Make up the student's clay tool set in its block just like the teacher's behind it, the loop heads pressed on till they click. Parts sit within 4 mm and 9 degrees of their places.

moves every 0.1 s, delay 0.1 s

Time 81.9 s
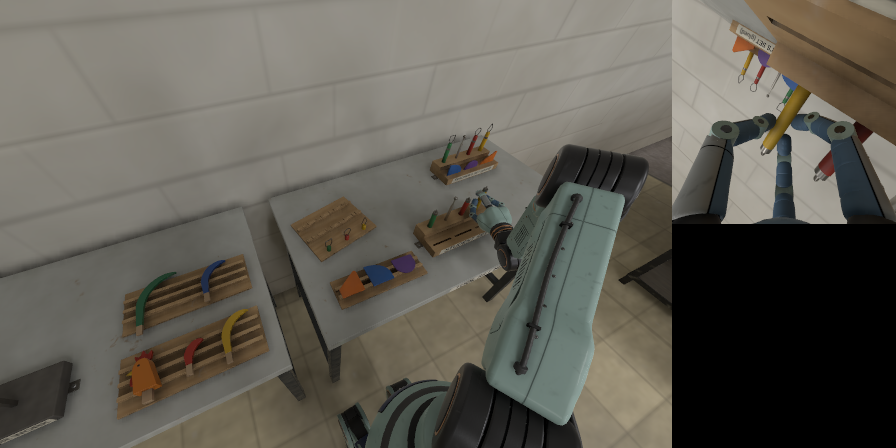C550 R622654406501515599400501501019t500481647i515509645m486509646e595564323

R500505500487500501500
R500504501488500500500
R500504500490500500500
R500503500491500500500
hold
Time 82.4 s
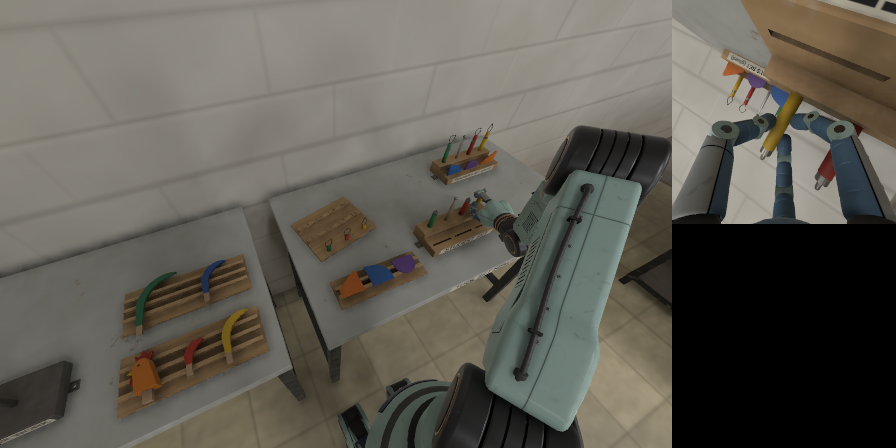C550 R622657406501537593400500501019t500481647i516508645m486509646e592556321

hold
hold
Rt500505498i499498500m501497499
Rt500502500i500499500m500499500
Rt500499500i501501500m499501500
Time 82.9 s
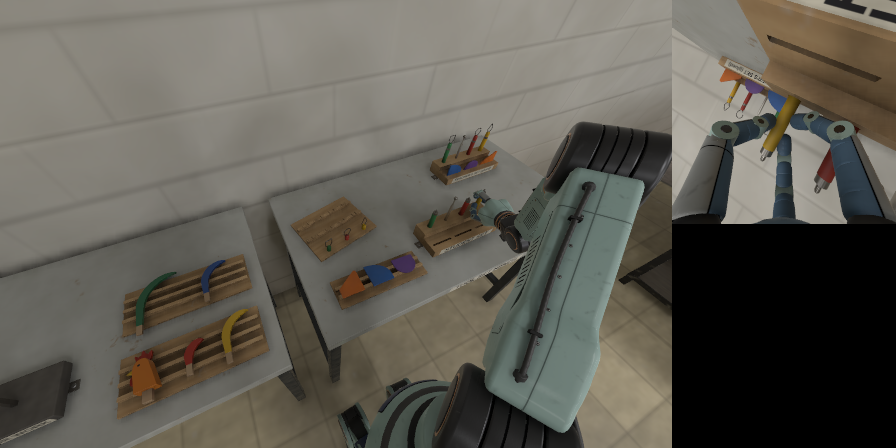C550 R622658406501541591400500501019t500481647i515508646m486509646e591555321

Rt500497500i503502500m497502500
Rt500494499i505503500m495502500
Rt500492499i506504500m492503500
Rt500495500i505503501m494503501
hold
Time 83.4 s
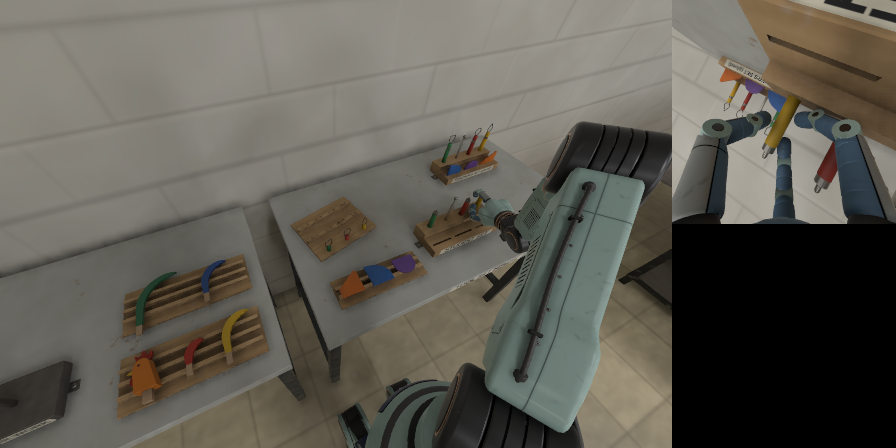C550 R622658406501541591400500501033t500474646i521511646m479512646e591555321

R500498498i502501501
R499491491i501501500
R497483482t500502500i499500500m500499500
R490473473t500504498i495498498m505497498
R481467468498501500500t500504500i497499500m503498500
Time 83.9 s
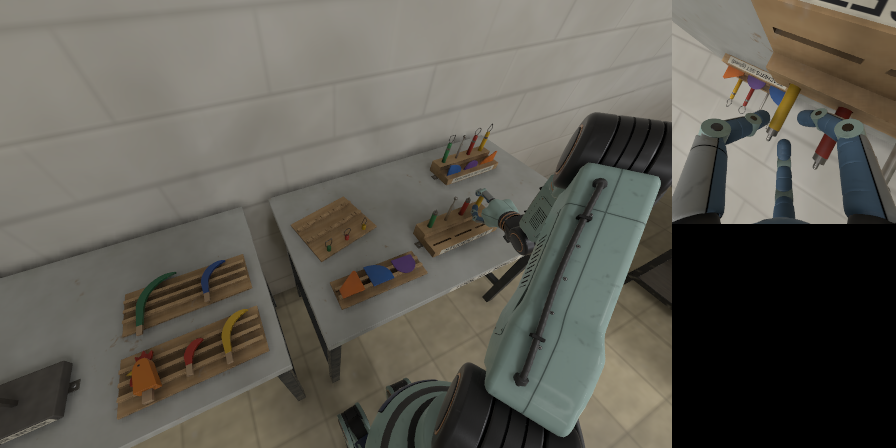C550 R621653400501541591400500501036t500474647i522513646m477513647e590551318

R470464469494504502500t500503499i497498499m504498499
R460467474489507504500t500499501i502501501m499501501
R450476482485510506500t500502499i497498499m504498499
R443485489482511508500t500499501i501501501m499500501
R439493495481512509500t500503499i496498499m504498499
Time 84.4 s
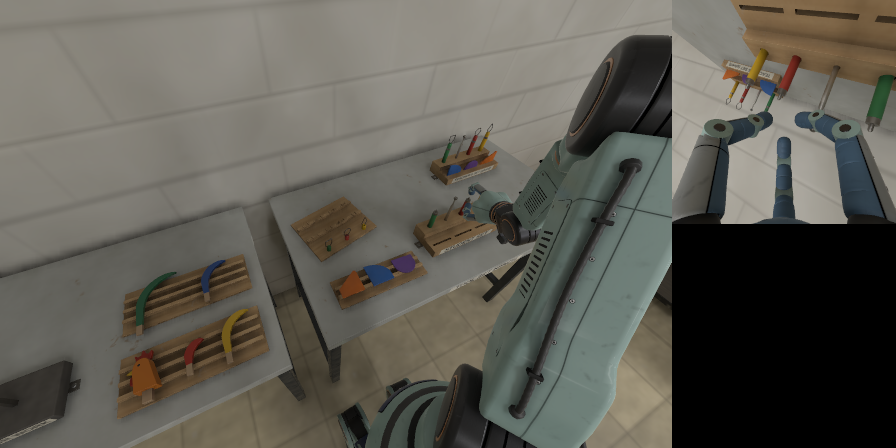C550 R601637386508557582401495514028t500477646i519511646m482511646e572527305

R440499499481514510500t500504499i495497498m505497498
R439504502480515511500t500500501i501500501m498501501
R440506504479516512500t500498501m496502501
R442508505480517512500
R443509505480518512500
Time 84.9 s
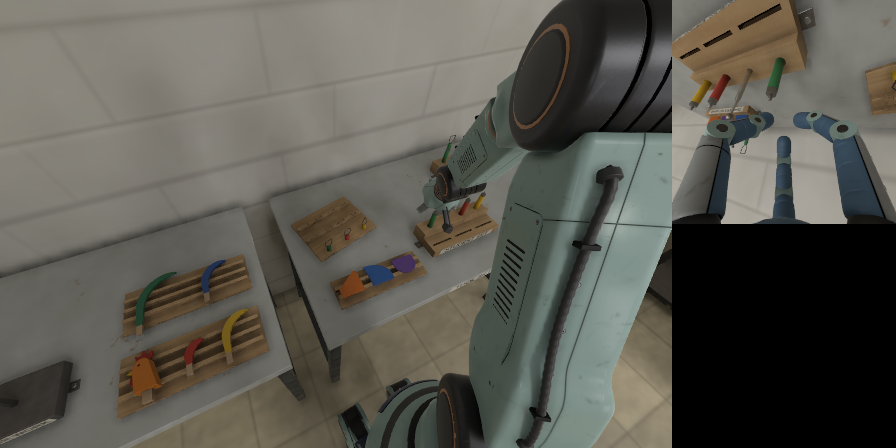C550 R569638385514584552411487544028t500478647i519511646m481511646e550519298

R443511505479517512500
R444512507479516512500
R447515509481515511500
R450518510482514510500
R458521511484510508500
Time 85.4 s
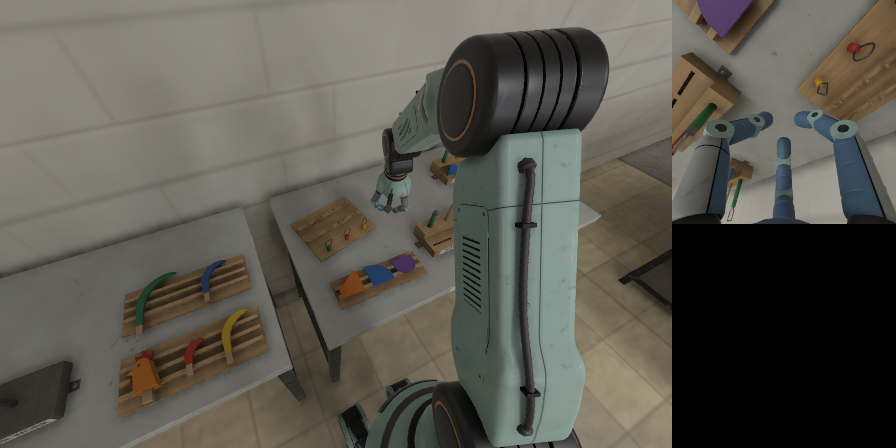C550 R539645388506599515433493574030t500477647i520511647m480511646e540527309

R467525511488506506500
R478526509494503503500
R488522505
R496516502
R499510501
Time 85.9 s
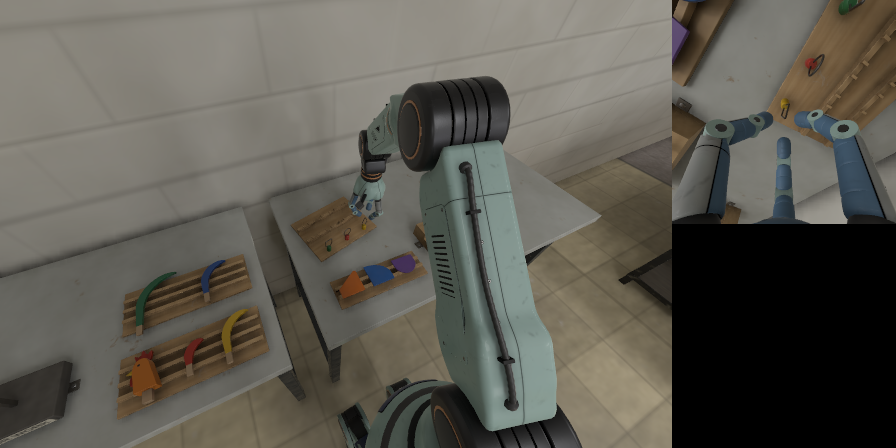C550 R526657392500600500440500580030t500477647i520511647m480511646e535541322

R500505500
hold
hold
R500500500
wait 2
R501509500500501500500
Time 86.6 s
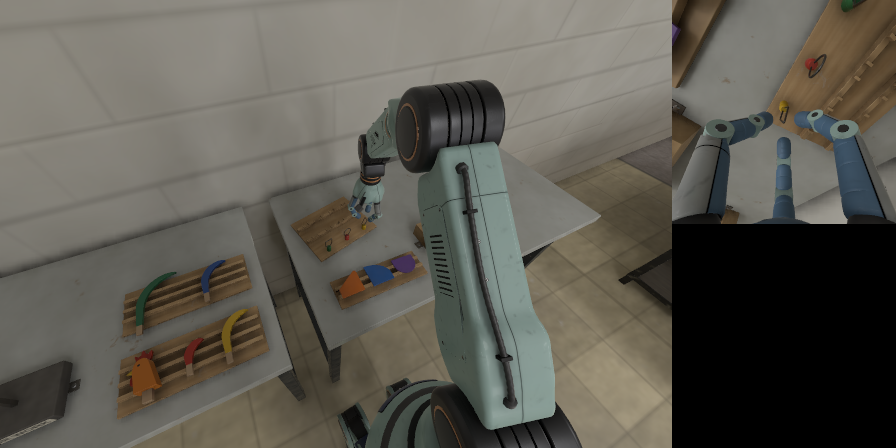C550 R526659392500600500439500580030t500477647i520511647m480511646e534543323

R501519500
R501525500
R500526500
R500523500500501500500
R500517500
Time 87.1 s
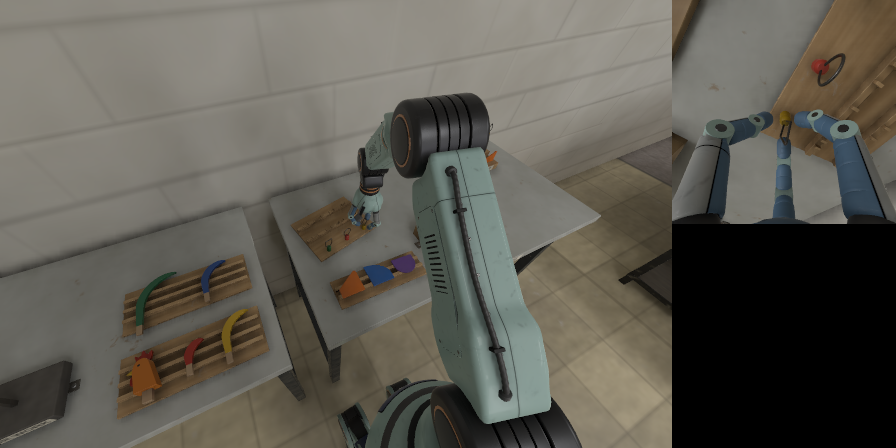C550 R526670392500600500440500580030t500477647i520511647m480511646e534548327

R500509500
R500503500
R500501500
hold
Rt500505500i495498500m504498500
hold
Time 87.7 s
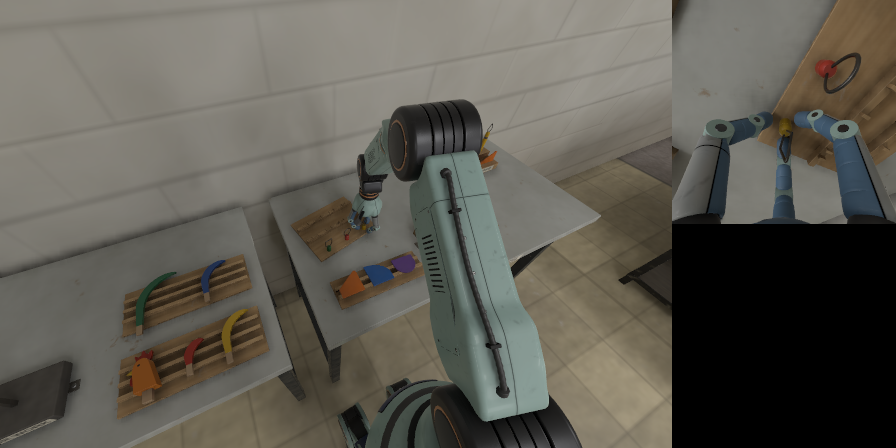C550 R526674392500600500441500581030t500477647i520511647m480511646e534551329

Rt500505500i495497500m504498500
Rt500505500i495497500m504498500
Rt500505500i495497500m504498500
Rt500505500i495497500m504498500
Rt500505500i499499499m504498500
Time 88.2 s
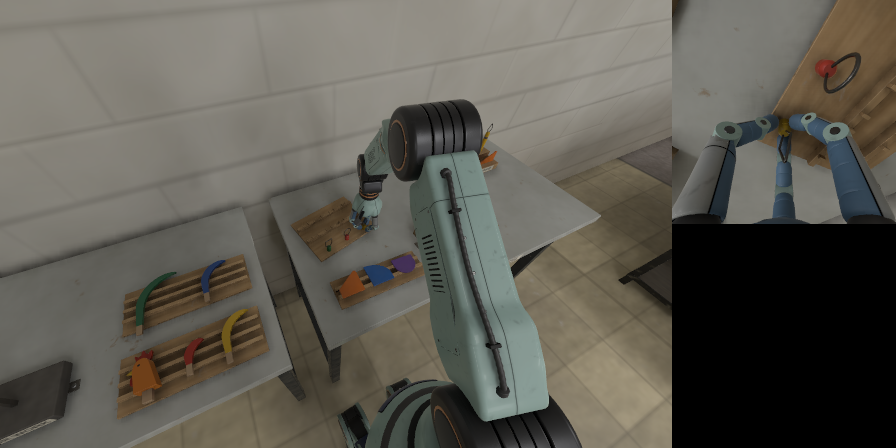C550 R526674392500600500441500581015t500485647i513508647m486508647e534551329

Rt500500499m504497500
Rt500503498i494496497m503498498
Rt500508495i487492493m509494494
Rt500512495i483491492m513493492
Ri485492492
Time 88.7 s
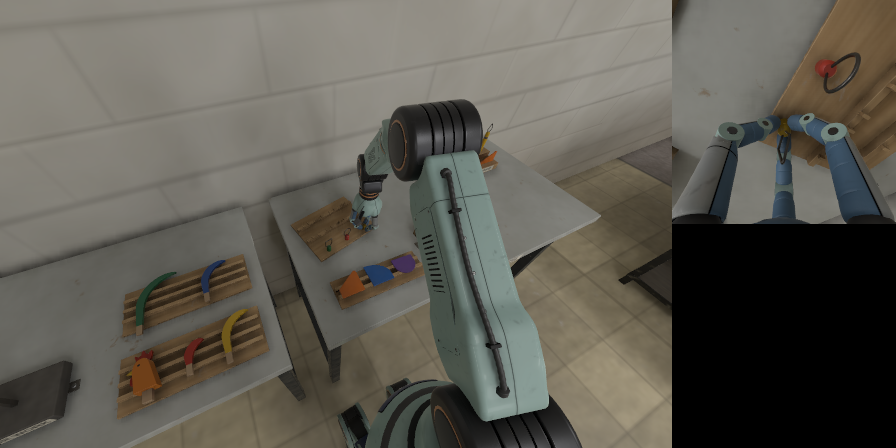C550 R526674392500600500441500581010t500487646i511506647m488507646e534551329

hold
hold
R503490501i486491492
R509479503
R522471506
